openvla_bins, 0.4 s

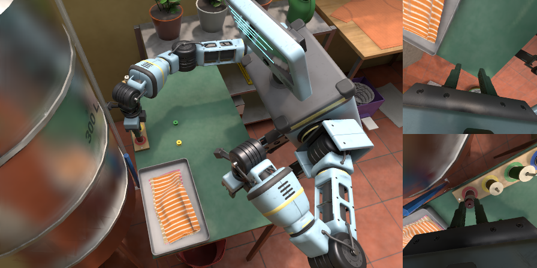R -248 -11 1100, -1 56 83, -2 -83 56, 20. L 115 173 874, 0 57 82, 80 -49 34, 40. Base. Camera 983, 0 -57 -82

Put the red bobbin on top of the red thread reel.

128 130 130 128 128 128 42 128 128 128 128 128 128 93 128 128 128
